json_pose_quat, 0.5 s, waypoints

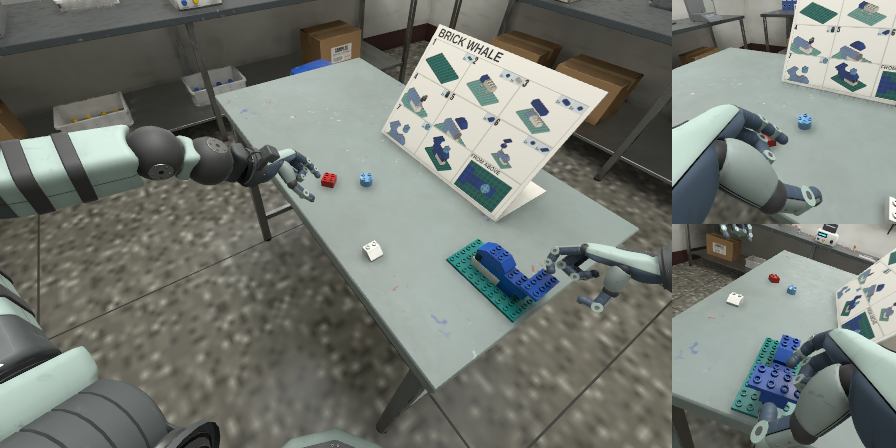R 467 -235 897, -35 43 -84, 74 68 4, 28, tips 13 11 91, 13 68 93, 5 37 62, -8 34 56. L 535 209 927, 13 -70 -71, -98 -19 1, 35, tips 12 -7 104, 13 -72 105, 5 -37 62, -8 -34 55. Base. Camera 128 25 1332, 62 21 -76, 32 -95 0
{"right": {"position": [0.467, -0.235, 0.897], "rotation": [0.255, -0.381, -0.879, -0.133], "gripper": 0.028, "thumb": [0.013, 0.011, 0.091], "index": [0.013, 0.068, 0.093], "middle": [0.005, 0.037, 0.062], "ring": [-0.008, 0.034, 0.056]}, "left": {"position": [0.535, 0.209, 0.927], "rotation": [0.248, 0.714, -0.586, 0.292], "gripper": 0.035, "thumb": [0.012, -0.007, 0.104], "index": [0.013, -0.072, 0.105], "middle": [0.005, -0.037, 0.062], "ring": [-0.008, -0.034, 0.055]}, "base": [0.000, 0.000, 0.000]}

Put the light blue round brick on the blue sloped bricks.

{"right": {"position": [0.469, -0.237, 0.929], "rotation": [0.262, -0.584, -0.731, -0.236], "thumb": [0.013, 0.012, 0.091], "index": [0.012, 0.068, 0.092]}, "left": {"position": [0.654, 0.178, 0.888], "rotation": [0.226, 0.751, -0.537, 0.311], "thumb": [0.013, -0.006, 0.104], "ring": [-0.008, -0.034, 0.054]}, "base": [0.000, 0.000, 0.001]}
